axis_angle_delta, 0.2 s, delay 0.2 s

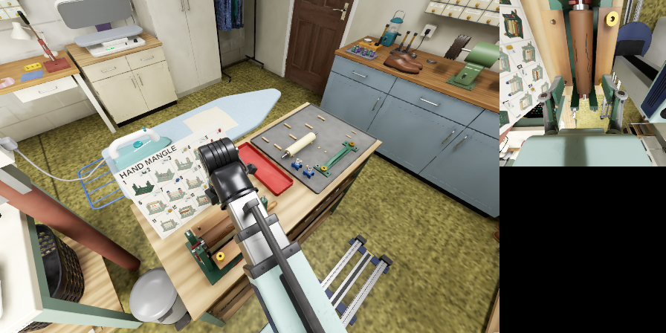R 142 499 228, 0 0 -100, 2 -100 0, 65. Base. Head 50 50. Camera 4 229 778, 41 49 -77, 77 -64 0

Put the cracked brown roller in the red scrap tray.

position: 0.0 0.0 -1.2; rotation: 0.06 -0.91 0.42 0.2
